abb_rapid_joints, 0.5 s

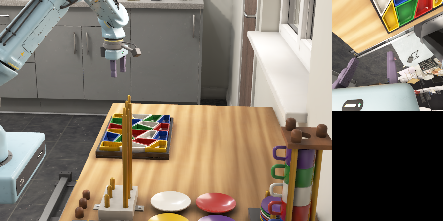R joints -33 40 37 91 -47 68 -105, 366 455 178, 0 0 -100, -27 -96 0, 68. Torso joints 513. Base. Camera 632 -1364 678, -5 94 -33, 100 5 1
MoveAbsJ [-32.5,40.4,37.4,91.3,-46.6,68.2,-104.9], vmax, fine, tool0;
g_MoveTo 68.3;
Set_torso [513.1];
Set_base [0.0,0.0,0.0];

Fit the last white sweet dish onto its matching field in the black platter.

MoveAbsJ [-44.1,33.0,35.9,101.9,-40.2,61.4,-70.9], vmax, fine, tool0;
g_MoveTo 72.0;
